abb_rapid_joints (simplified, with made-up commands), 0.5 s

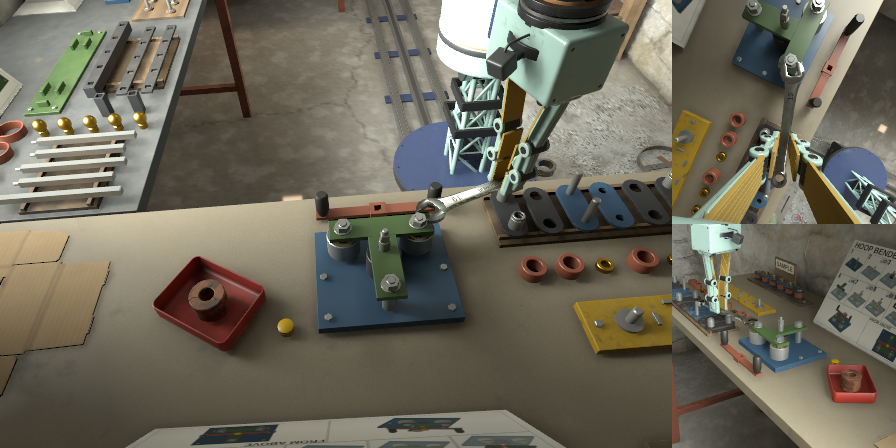R joints 17 44 113 1 23 53, 703 -209 97, -1 1 -100, -95 -32 1, 18. Torso joints 166. Camera 1179 -469 562, -65 0 -76, 6 100 -5
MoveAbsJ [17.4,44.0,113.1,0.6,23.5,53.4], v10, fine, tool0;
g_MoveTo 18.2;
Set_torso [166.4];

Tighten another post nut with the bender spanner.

MoveAbsJ [17.5,44.1,112.9,-0.5,23.1,54.1], v20, fine, tool0;
g_MoveTo 0.0;
